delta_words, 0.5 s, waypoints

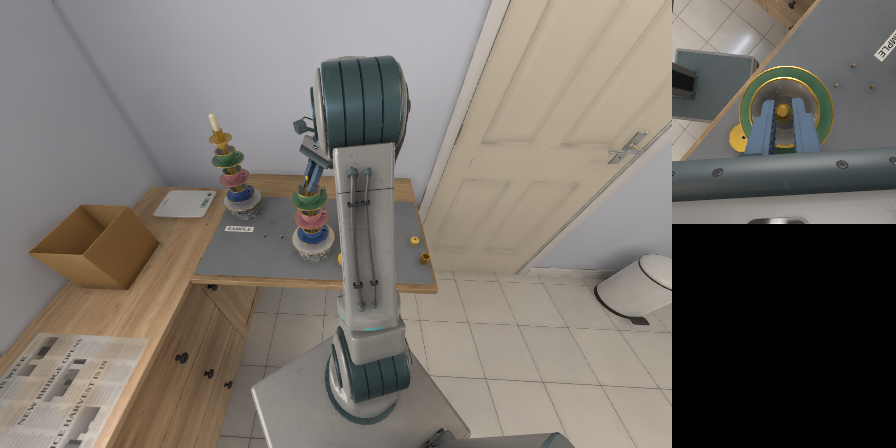R -76 430 538, -37 87 -33, -67 0 74, 14. Base. Head -31 48. Camera 1554, 0 74 67, 100 0 0

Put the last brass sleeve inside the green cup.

R down 1 tipaway 0 open 11 B500500500 E501500
